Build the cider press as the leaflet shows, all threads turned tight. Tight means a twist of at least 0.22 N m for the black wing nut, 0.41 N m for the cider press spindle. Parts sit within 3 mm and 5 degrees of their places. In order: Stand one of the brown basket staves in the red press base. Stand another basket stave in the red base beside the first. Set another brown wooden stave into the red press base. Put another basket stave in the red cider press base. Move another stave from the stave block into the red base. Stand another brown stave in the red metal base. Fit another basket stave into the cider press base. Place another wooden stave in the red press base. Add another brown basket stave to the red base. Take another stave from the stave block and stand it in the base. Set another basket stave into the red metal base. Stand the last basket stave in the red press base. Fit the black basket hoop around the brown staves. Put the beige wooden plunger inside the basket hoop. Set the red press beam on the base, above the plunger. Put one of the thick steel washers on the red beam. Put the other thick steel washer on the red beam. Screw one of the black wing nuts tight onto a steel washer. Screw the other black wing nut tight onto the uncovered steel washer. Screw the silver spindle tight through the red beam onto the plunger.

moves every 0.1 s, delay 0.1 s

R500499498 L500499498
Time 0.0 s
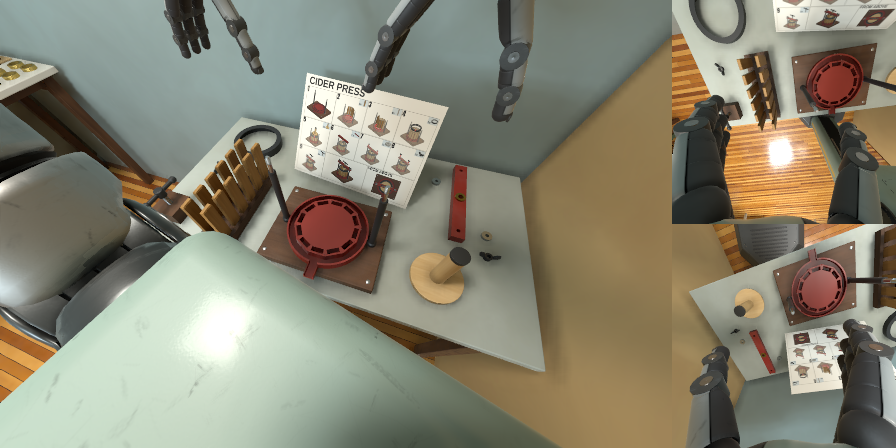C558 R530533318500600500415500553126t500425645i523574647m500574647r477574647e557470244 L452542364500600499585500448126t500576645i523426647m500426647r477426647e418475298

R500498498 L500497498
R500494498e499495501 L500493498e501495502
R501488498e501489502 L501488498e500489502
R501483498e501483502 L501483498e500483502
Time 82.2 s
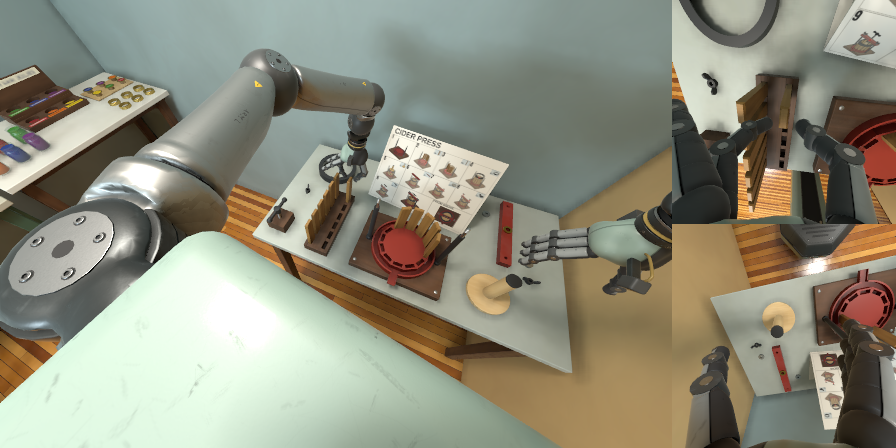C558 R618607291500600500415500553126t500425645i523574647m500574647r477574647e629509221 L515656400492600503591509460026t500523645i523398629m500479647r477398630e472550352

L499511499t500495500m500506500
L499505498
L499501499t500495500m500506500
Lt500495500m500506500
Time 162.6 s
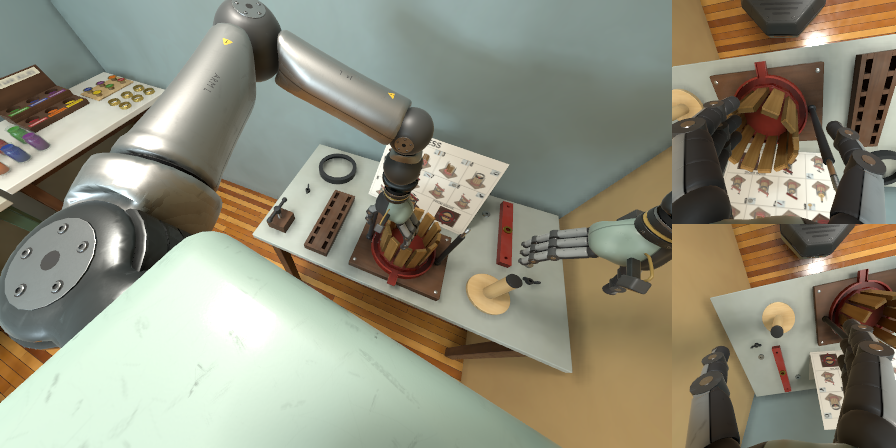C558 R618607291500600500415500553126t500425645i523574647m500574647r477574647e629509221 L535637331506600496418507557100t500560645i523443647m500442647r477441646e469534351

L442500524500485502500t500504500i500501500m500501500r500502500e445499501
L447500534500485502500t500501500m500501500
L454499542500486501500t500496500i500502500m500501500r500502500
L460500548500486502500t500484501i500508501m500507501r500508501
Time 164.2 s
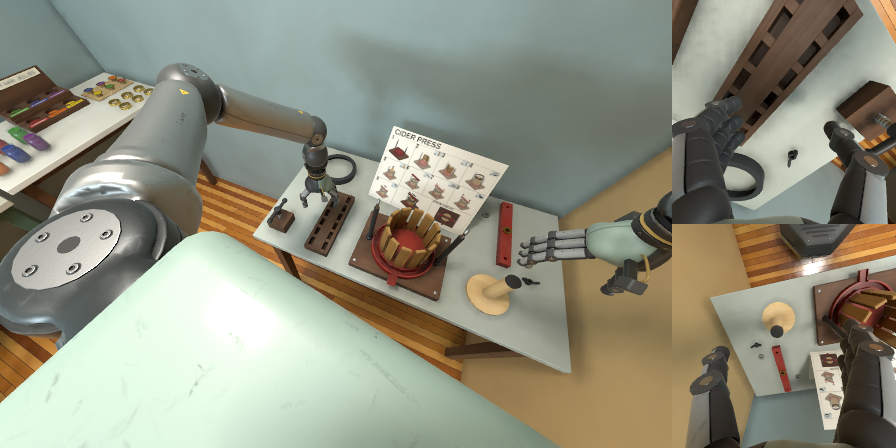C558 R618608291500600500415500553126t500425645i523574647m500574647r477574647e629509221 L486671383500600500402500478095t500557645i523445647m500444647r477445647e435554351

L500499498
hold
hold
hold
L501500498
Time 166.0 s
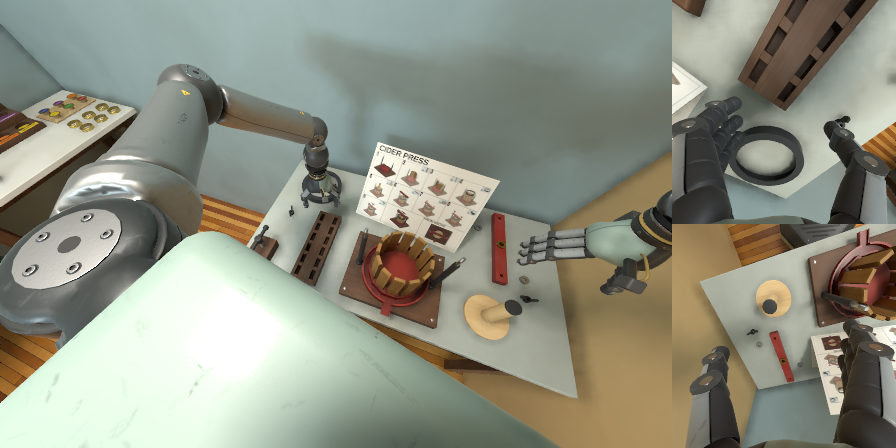C558 R618608291500600500415500553126t500425645i523574647m500574647r477574647e629509221 L487672382500600500402500479095t500557645i523445647m500444647r477445647e435554351

B534516486
B525513490
B516508493
B506503497
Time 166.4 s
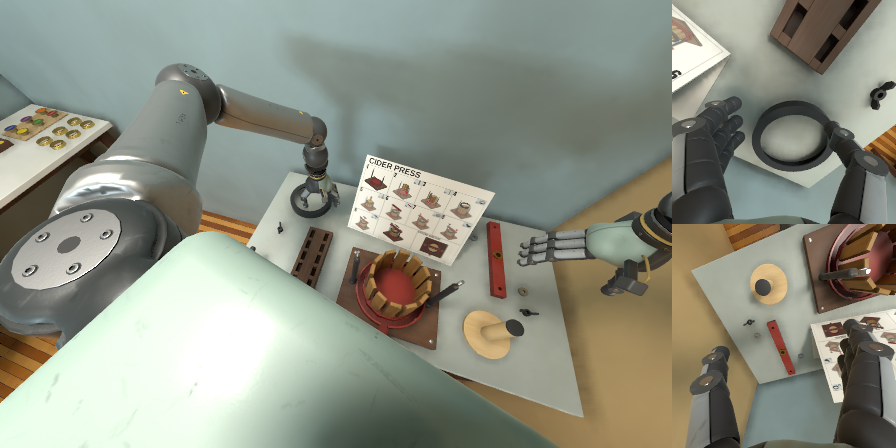C558 R618608290500600500415500553126t500425645i523574647m500574647r477574647e629509219 L486672382500600500402500478095t500557645i523445647m500444647r477445647e434554350

hold
hold
hold
hold
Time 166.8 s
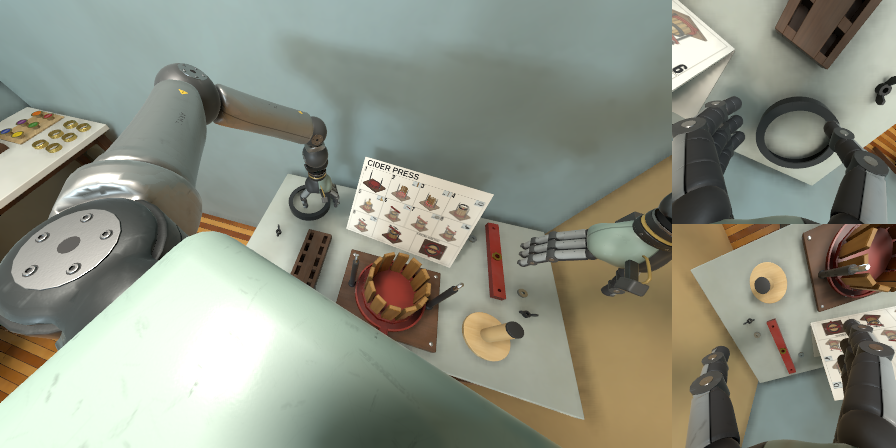C558 R618608290500600500415500553126t500425645i523574647m500574647r477574647e630509221 L487671382500600500402500478095t500557645i523445647m500444647r477445647e435554352

hold
hold
hold
hold
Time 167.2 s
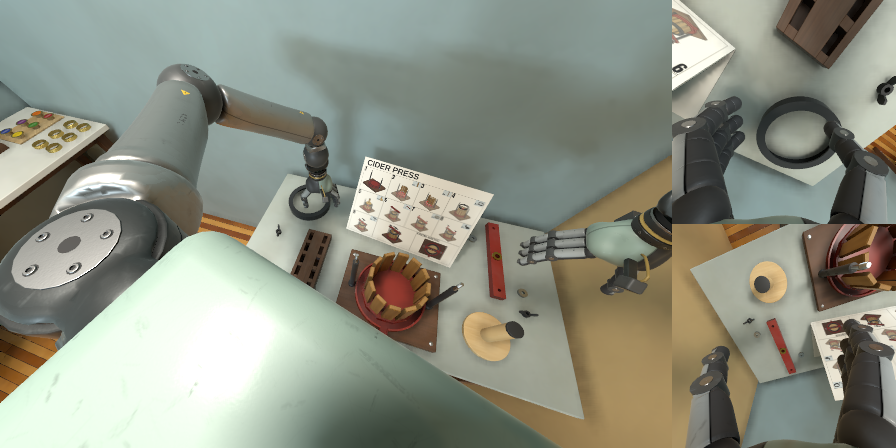C558 R618608291500600500415500553126t500425645i523574647m500574647r477574647e629509221 L487672382500600500402500479095t500557645i523445647m500444647r477445647e435554351

hold
L493497508
L485496520
L476502530
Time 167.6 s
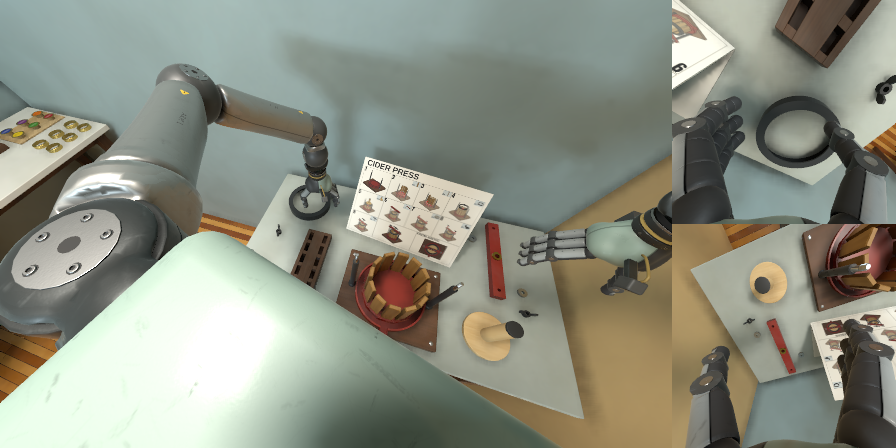C558 R618608291500600500415500553126t500425645i523574647m500574647r477574647e629509221 L486671384500600500402500479095t500557645i523445647m500444647r477445647e435554352

L471510536
L472518535
L478521528501500500500
L487521515
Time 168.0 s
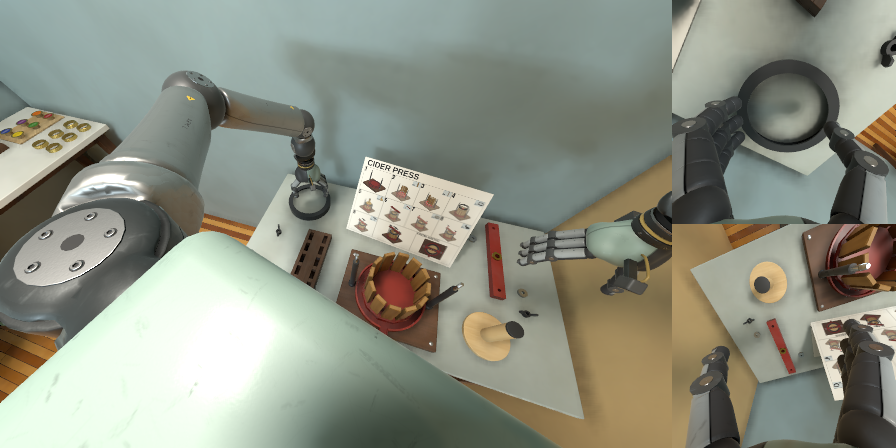C558 R618608291500600500415500553126t500425645i523574647m500574647r477574647e630509221 L475676398500600499402500478095t500557645i523445647m500444647r477445647e437558352

L495517505
L499510500
L499504499
hold
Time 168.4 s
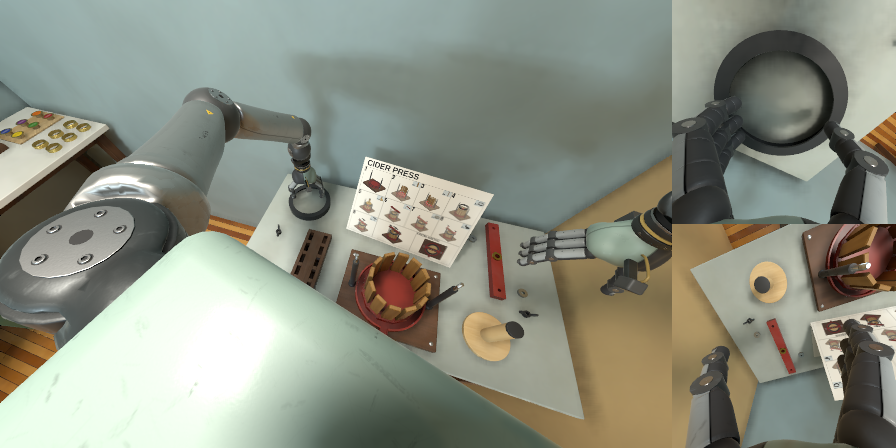C558 R618608291500600500415500553126t500425645i523574647m500574647r477574647e629509221 L471683403500600500402500478095t500557645i523445647m500444647r477445647e441564351

hold
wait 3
L500498498
hold
hold
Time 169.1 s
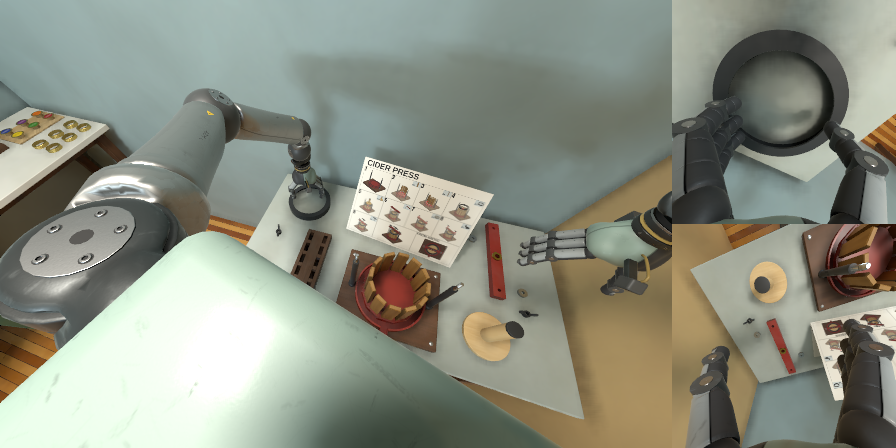C558 R618608291500600500415500553126t500425645i523574647m500574647r477574647e630509221 L472684403500600500402500478095t500557645i523445647m500444647r477445647e441564351

hold
L502508497
L504517495
L503519495
L501516498t500502500i500498500m500499500r500498500
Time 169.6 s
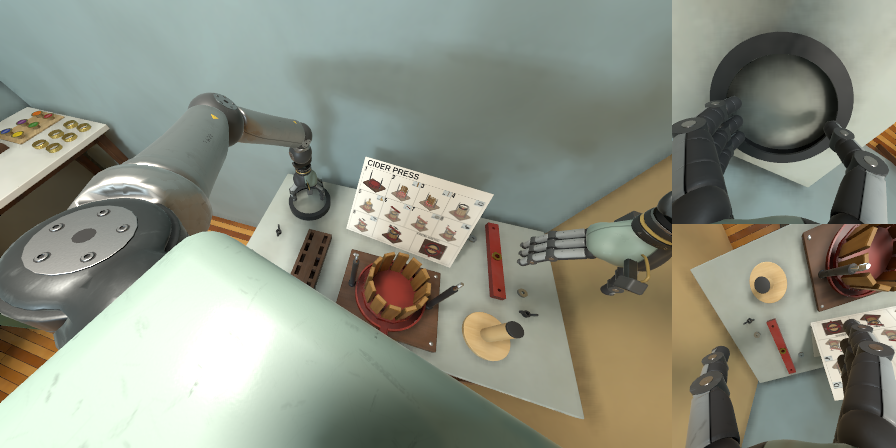C558 R618608291500600500415500553126t500425645i523574647m500574647r477574647e630509221 L472687402500600500402500478095t500557645i523445647m500444647r477445647e442567351

L500509499t500505500i500495500m500495500r500495500
L499502498t500508500i500492500m500492500r500492500
Lt500511500i500490500m500490500r500490500
Lt500512500i500489500m500489500r500489500
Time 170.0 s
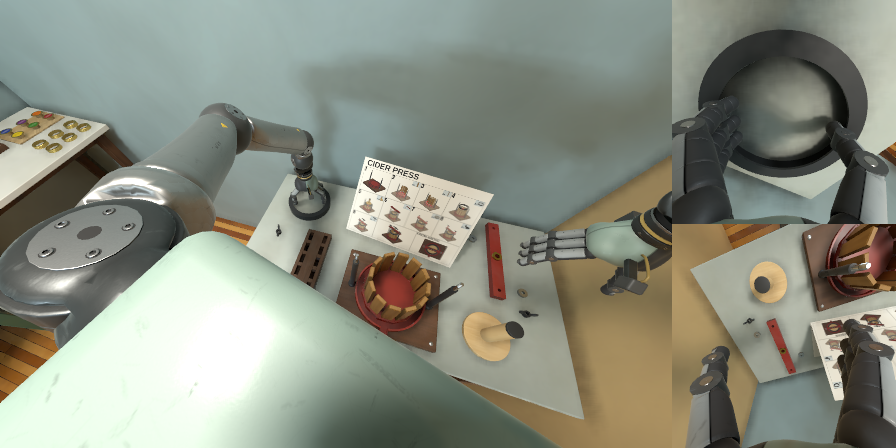C558 R618608291500600500415500553126t500425645i523574647m500574647r477574647e629509221 L473692402500600500402500478103t500561645i523440647m500440647r477440647e444570350

L500499499t500513500m500490500r500487500
Lt500515498i500486498m500493499r500487498
Lt500519494i500484496m500492498r500484496
Li500482494m500491497r500483494
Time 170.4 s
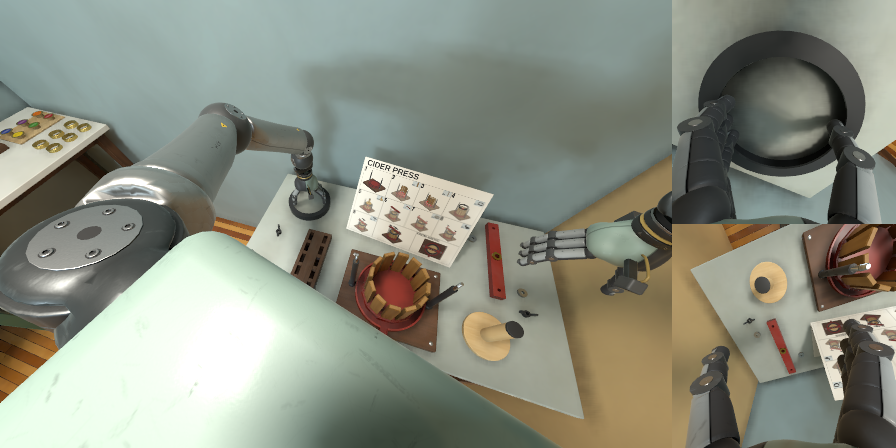C558 R618608291500600500415500553126t500425645i523574647m500574647r477574647e630509221 L472692402500600500402500478113t500562650i523436649m500432649r477436650e445570351

Lt500521491i500481493m500490497r500482493
Lt500523490i500480492m500490496r500481492
Lt500525490i500479491m500489496r500479491
Lt500526489i500478490m500489495r500478490
